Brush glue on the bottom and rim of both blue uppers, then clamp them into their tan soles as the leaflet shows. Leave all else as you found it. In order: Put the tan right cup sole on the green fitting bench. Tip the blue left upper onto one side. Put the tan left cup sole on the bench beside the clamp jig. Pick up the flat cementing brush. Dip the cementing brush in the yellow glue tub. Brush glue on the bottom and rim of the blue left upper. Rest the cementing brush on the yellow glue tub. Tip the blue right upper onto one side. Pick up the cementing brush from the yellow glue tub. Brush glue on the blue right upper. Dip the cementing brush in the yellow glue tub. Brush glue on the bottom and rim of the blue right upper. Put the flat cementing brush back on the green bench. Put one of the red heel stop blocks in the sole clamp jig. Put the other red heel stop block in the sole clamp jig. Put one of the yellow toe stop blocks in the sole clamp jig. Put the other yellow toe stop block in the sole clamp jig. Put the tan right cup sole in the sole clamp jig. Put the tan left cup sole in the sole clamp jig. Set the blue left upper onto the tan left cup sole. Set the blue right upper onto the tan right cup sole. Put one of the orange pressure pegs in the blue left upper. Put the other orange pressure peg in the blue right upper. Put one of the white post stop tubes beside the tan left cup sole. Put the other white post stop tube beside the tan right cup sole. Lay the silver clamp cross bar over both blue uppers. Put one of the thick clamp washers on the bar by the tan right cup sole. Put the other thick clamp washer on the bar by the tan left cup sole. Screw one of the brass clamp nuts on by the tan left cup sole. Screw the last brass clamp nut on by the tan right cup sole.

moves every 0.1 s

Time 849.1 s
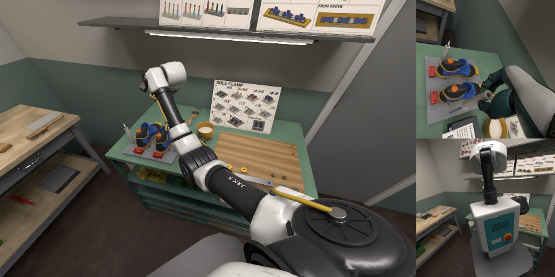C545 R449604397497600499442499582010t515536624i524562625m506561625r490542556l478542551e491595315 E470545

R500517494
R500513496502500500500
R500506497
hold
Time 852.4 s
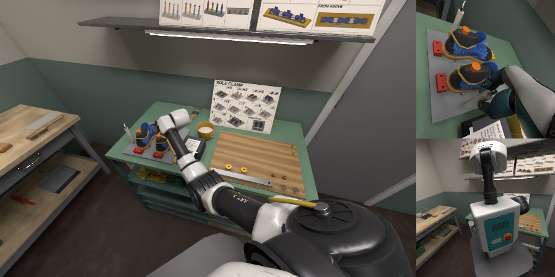C545 R449648396497600501442497582010t515536624i524561625m506561625r490543556l478542551e497612304 E470545

R500505498
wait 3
Rt501507498i499495498m500496498
Rt500499500i500499500m500499500
Rt500498500i500502500m500502500
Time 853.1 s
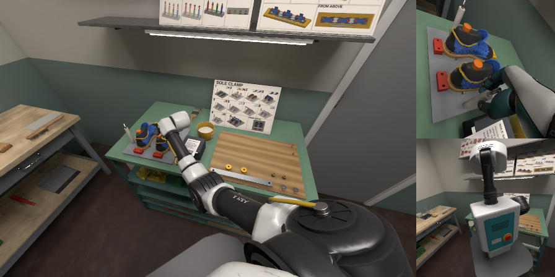C545 R449650396497600501442497582012t515535624i524562625m506561625r490543556l478542551e497612304 E470545

Rt500496500i500504500m500504500
Rt500490500i500509500m500510500r500499502l500499501
Rt500490500i500510500m500510500r500500504l501497503
Ri499505500m500506500r500499504l500499504
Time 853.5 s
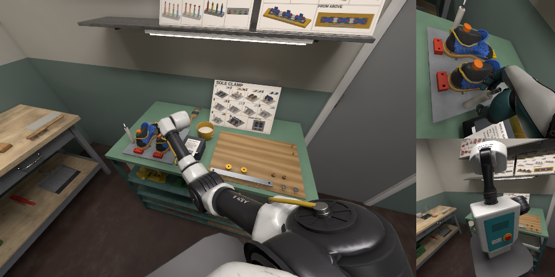C545 R449650396497600501442497582031t514525624i524572625m506571625r490542559l478540553e497613304 E470545

Ri499500500m500500501r500497504l500499503
R500490499m500498500r500498504l501499505
R500475499r500498504
R506464501500502500500r500500502l501500504
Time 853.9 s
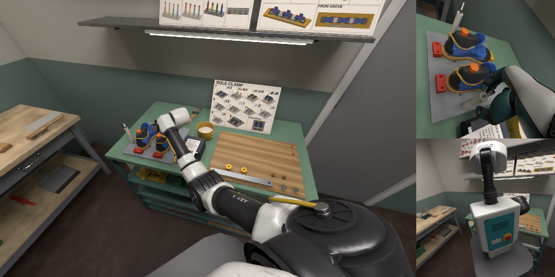C545 R449644396497600502443497582032t514524624i523570625m506570625r490540564l479539558e497612305 E470545

R518462505501506501500r500500502l500500502
R535472507502511502500
R552489506503517503500r500500502
R560504494502519502500
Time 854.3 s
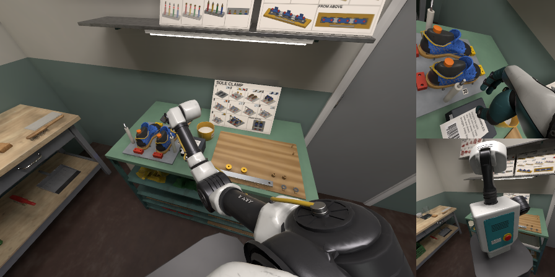C545 R466636399494600506459493591032t514524624i523570625m506570625r490540566l479539560e503615305 E470545

R557511476500519500500
R549514461498518498500
R545516453497517498500
R545515452497515498500
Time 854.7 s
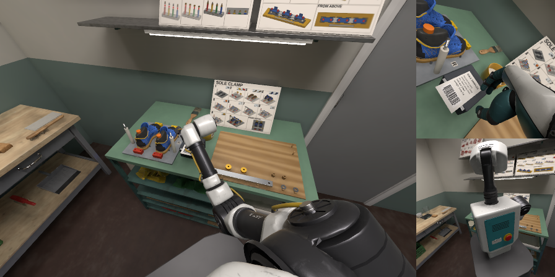C545 R487642384497600505483495598032t514524624i523570625m506570625r490540566l479539560e515628292 E470545

R549514455497515499500
R552513460497515500500
R556513462498515500500
R555514462498516500500
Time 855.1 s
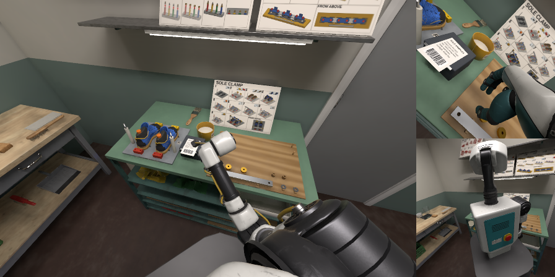C545 R509648367497600503505497600032t514524624i523570625m506570625r490540566l479539560e534636277 E470545

R551514461498516499500
R542513463497515498500
R532509469498512498500
R519506480498508498500
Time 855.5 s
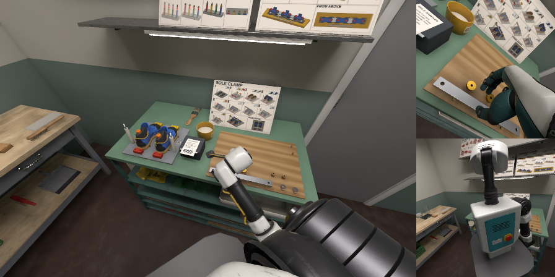C545 R526653354499600501524499597032t514524624i523570625m506570625r490540566l479539560e553636265 E470545

R507502491
hold
hold
hold
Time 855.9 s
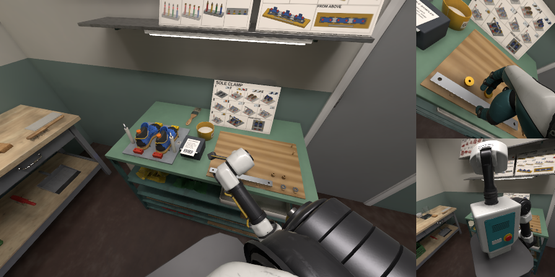C545 R527653352500600500526500597032t514524624i523570625m506570625r490540566l479539560e555635263 E470545

R499499500
hold
R499500500
R499500501
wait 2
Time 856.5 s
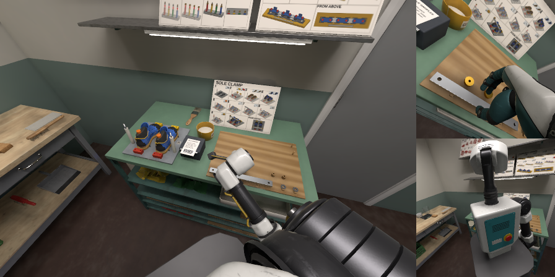C545 R527653353500600500526500597032t514524624i523570625m506570625r490540566l479539560e555635263 E470545

hold
R507506501t501498500i500502500m500503500
R515514501
R520521501500501500500
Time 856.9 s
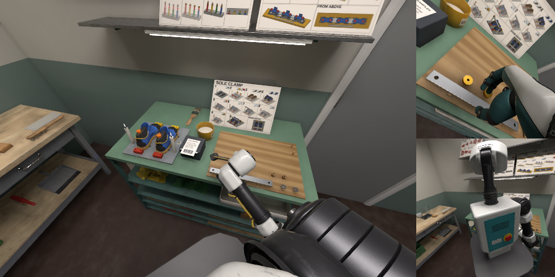C545 R530656353500600500526500597035t515522624i523572625m506572625r490540566l479539560e561633263 E470545

R518524501
R513525501
R507524500
R503522500
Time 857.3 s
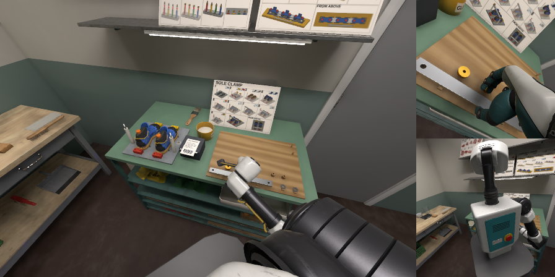C545 R536667354500600500526501596036t515522624i523572625m506573625r490540566l479539560e568630260 E470545

R500519500
R499511500
hold
hold
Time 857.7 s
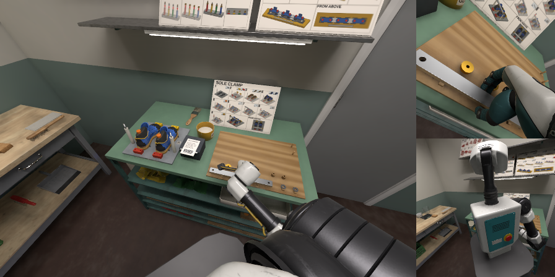C545 R536672354500600500526500596036t515522624i523572625m506573625r490540566l479539560e567631259 E470545

hold
Rt500505501i500495500m500496501
Rt500505500
Ri500495500m500495500
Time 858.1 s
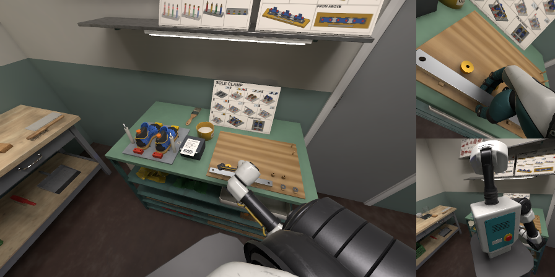C545 R536672354500600500526500596029t515526624i523569626m506569626r490540566l479539560e567631259 E470545

Rt500505500i500499500m500494500
Ri500501500m500494500
Rt500499500i500499500m500499500
Rt501510497i500493498m500494497r500501499l500500499
Rt502521493i499487497m500489495r500500497l501500497
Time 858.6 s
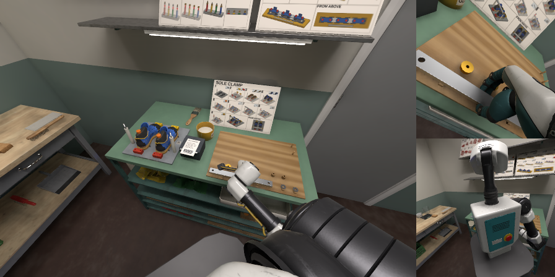C545 R536672354500600500526500596025t515527624i524567625m506567626r490540566l479539559e567631259 E470545

Rt503529489i498485495m499485493
Rm499486494r500500497l501501497
Rt503528489i498485495m499485494r500500497l501500497
Rr500500497
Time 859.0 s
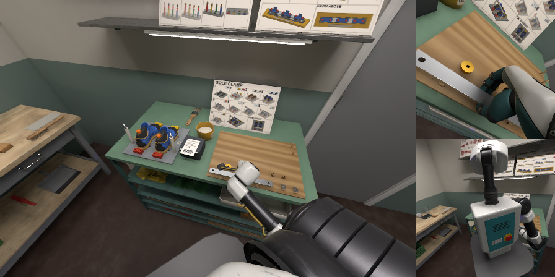C545 R536672354500600500526500596022t515529624i523566625m506566625r490540562l479539556e567631258 E470545

Rr500500497l500500498
hold
R498491500r500501497l500501498
R497477501
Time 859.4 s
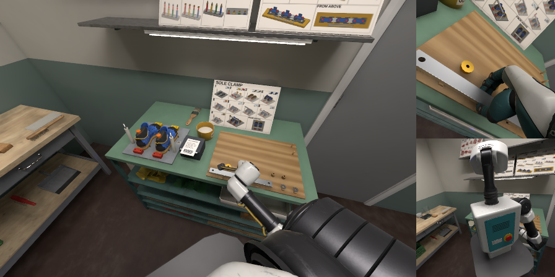C545 R536672353500600500526501596022t515529624i524566625m506566625r490540559l479540553e567631259 E470545

R487466509500495500500
R470462521500488499500r499501498l500501499
R457462531500482499500
R450463536500480500500
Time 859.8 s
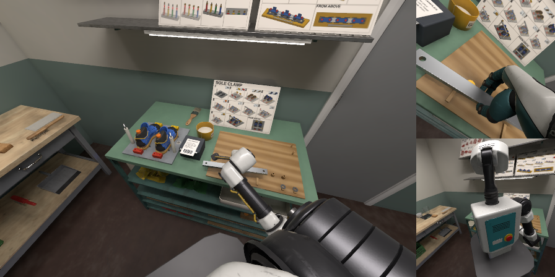C545 R526658361500600500512500599022t516529624i524566625m506566625r490541557l479541552e559633269 E470545

R450463536500479500500t502528489i498485496r500502499l500501499
R451463535500479500500
R458467530500482500500
R467474523501486501500
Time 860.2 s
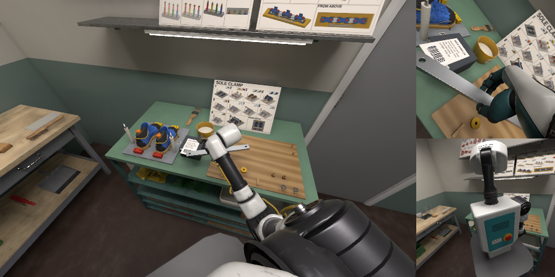C545 R507644375500600499483501599022t515529624i523566626m506566625r490543556l478542551e540632287 E470545

R479482514501491501500
R491490505
R498495500500499500500
R500498498
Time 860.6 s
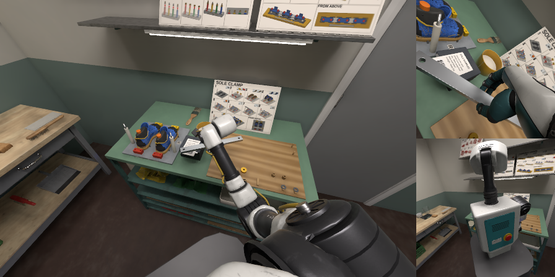C545 R502640379500600499475501597022t515529624i523566626m506566625r490543556l478542551e534630292 E470545

R500498499501500500500
R499498499
hold
hold
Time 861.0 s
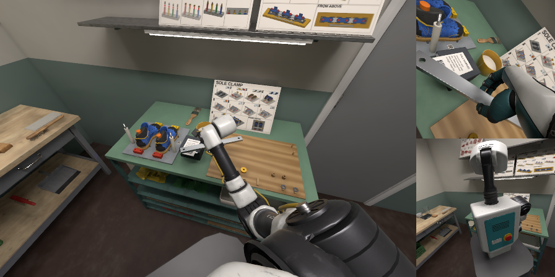C545 R502640379500600500475500597022t515529624i523566626m506566625r490543556l478542551e534631292 E470545

hold
R500497497
hold
hold
hold
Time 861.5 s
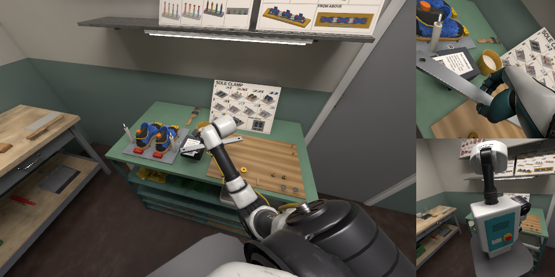C545 R502640379500600500475500597022t515529624i523566626m506566625r490543556l478542551e534631292 E470545

B502503500
B507511500
B514523501
B522534502
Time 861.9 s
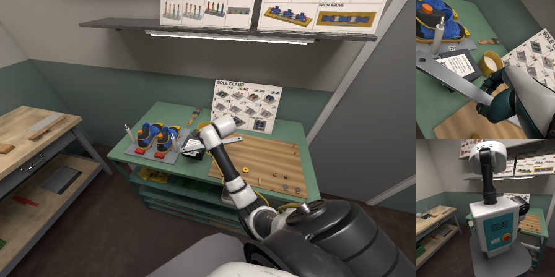C545 R500640379499600500475500597022t515529624i523566626m506566625r490543556l478542551e531631291 E470545

B528543502
B531548502
B533552502
B532550503
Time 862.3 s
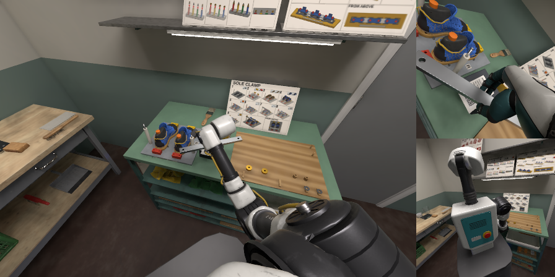C545 R501640379500600500475500597022t515529624i523566626m506566625r490543556l478542551e534631291 E470545

B529546502
B525539502
R504497498 B519530501
B511518501
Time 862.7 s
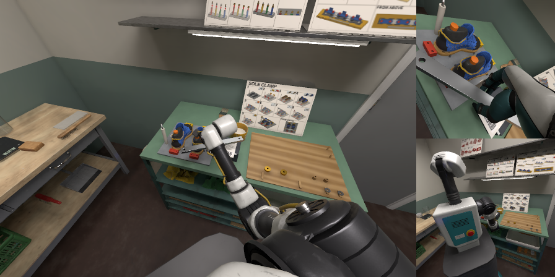C545 R503640379500600500475500597022t515529624i523566626m506566625r490543556l478542551e538631291 E470545

B505507501
hold
hold
hold
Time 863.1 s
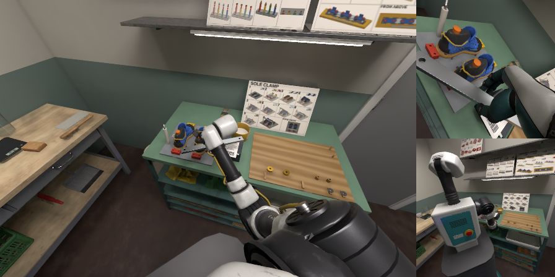C545 R502640379500600500475500597022t515529624i523566626m506566625r490543556l478542551e535631291 E470545

hold
hold
hold
hold
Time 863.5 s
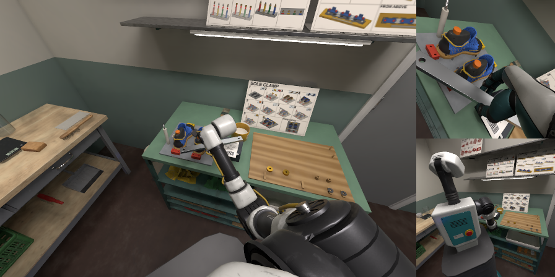C545 R502640379500600500475500597022t515529624i523566626m506566625r490543556l478542551e535631291 E470545

hold
R492489503496501501500
R481480508493503502500
R469472516495508502500
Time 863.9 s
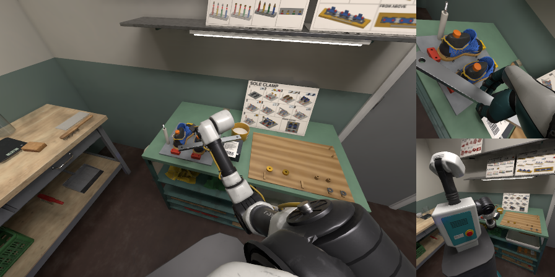C545 R498636381498600495477504597022t515529624i523566626m506566625r490543556l478542551e529628296 E470545

R463471523497512500500
R461477533497512500500
R463487541497512500500
R468495540498516500500
